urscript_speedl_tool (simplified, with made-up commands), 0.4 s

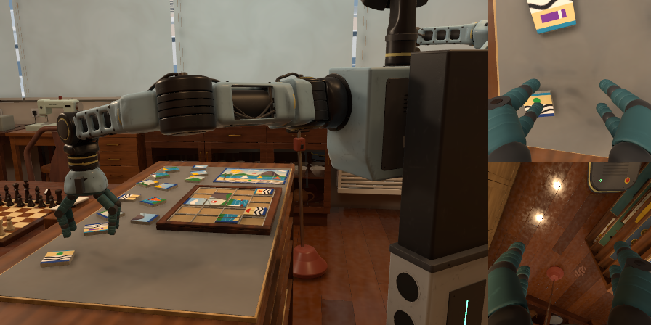R 557 132 1437, 0 100 0, -90 0 -43, 112, tips 19 -66 131, 19 66 131, -19 66 131, -19 -66 131. L -339 334 852, 1 100 1, 100 -1 7, 76, tips 19 46 131, 19 -46 131, -19 -46 131, -19 47 131. Base. Camera 397, 0 22 97, 100 2 0

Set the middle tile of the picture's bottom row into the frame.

right: speedl(in_tool([0.000, 0.001, 0.000, 0.00, 0.00, 0.00]), a=5)
right: rq_move(0)
right: set_thumb([0.000, 0.000, 0.000])
right: set_index([0.000, 0.000, 0.000])
right: set_middle([0.000, 0.000, 0.000])
right: set_ring([0.000, 0.000, 0.000])
left: speedl(in_tool([-0.087, -0.109, 0.015, 0.00, 0.00, -0.14]), a=5)
left: rq_move(81)
left: set_thumb([0.000, 0.000, 0.000])
left: set_index([0.000, 0.000, 0.000])
left: set_middle([0.000, 0.000, 0.000])
left: set_ring([0.000, 0.000, 0.000])
set_base([0.000, 0.000, 0.000])
